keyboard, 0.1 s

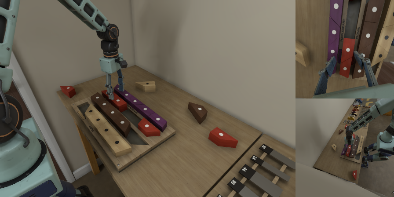R -165 450 709, -1 100 0, -48 -1 -88, 71. Base. Camera 537, -1 57 82, 100 3 0

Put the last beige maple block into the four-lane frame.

> d20 w19 q5
